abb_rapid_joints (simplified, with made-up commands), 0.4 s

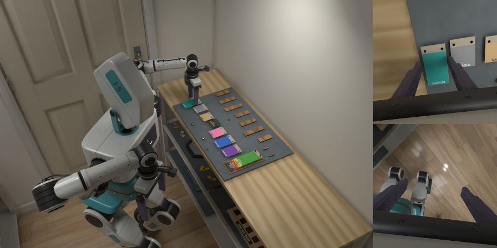R joints -10 134 46 119 -38 91 -128, 297 -224 249, 0 0 -100, 0 -100 0, 128. L joints 87 135 -83 109 94 -94 22, 105 621 44, 0 0 -100, 74 -68 0, 62. Torso joints 243. Base. Camera 726 -838 1308, -31 67 -68, 92 39 -3
T_ROB_R: MoveAbsJ [-10.0,134.2,46.4,118.8,-37.8,90.6,-128.0], v10, fine, tool0;
T_ROB_R: g_MoveTo 128.0;
T_ROB_L: MoveAbsJ [87.0,135.4,-83.0,109.4,93.6,-93.9,21.7], v10, fine, tool0;
T_ROB_L: g_MoveTo 61.9;
Set_torso [243.4];
Set_base [0.0,0.0,0.0];

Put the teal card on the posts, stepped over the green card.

T_ROB_L: MoveAbsJ [87.3,135.4,-85.4,109.5,92.7,-91.9,21.6], v40, fine, tool0;
